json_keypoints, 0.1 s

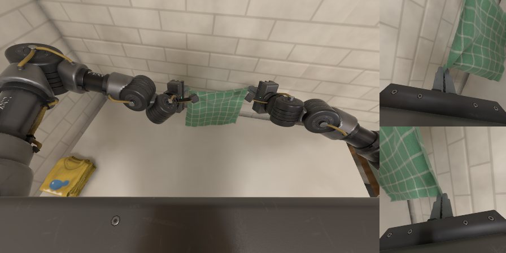R 578 -262 1154, 91 14 -40, 40 0 91, 2. L 580 18 1154, 86 -34 -38, -40 0 -92, 2. Base. Head 0 57. Camera 120 0 1572, 54 0 -84, 0 -100 0
{"right": {"points": [469.6, -277.8, 1201.6, 573.9, -261.5, 1143.6, 582.7, -261.5, 1163.5]}, "left": {"points": [476.5, 58.6, 1199.3, 575.3, 17.6, 1143.8, 584.0, 17.5, 1163.7]}, "base": [0.0, 0.0, 0.000], "head": [0.002, 0.999]}

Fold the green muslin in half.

{"right": {"points": [469.5, -277.7, 1201.7, 574.3, -261.4, 1144.4, 582.3, -261.4, 1162.7]}, "left": {"points": [476.6, 59.2, 1199.2, 575.7, 18.2, 1144.4, 583.8, 18.1, 1162.9]}, "base": [-3.0, 0.0, 0.003]}
